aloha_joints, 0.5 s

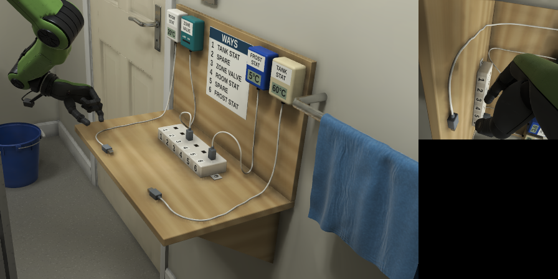R joints -30 36 84 -115 76, 0 -484 67, -88 11 -47, -14 -99 2, 14, tips 15 26 125, 16 67 126, 6 43 74, -10 40 66. Torso joints 839. Camera -1012 295 621, 56 -71 -43, -77 -64 6
[-0.518, 0.624, 1.472, -2.002, 1.325, 0.15, 0.015, 0.026, 0.125, 0.016, 0.067, 0.126, 0.006, 0.043, 0.074, -0.010, 0.040, 0.066, 0.839]

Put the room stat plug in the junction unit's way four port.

[-0.507, 0.588, 1.349, -1.948, 1.322, 0.15, 0.015, 0.026, 0.125, 0.016, 0.067, 0.126, 0.006, 0.043, 0.074, -0.010, 0.040, 0.066, 0.839]
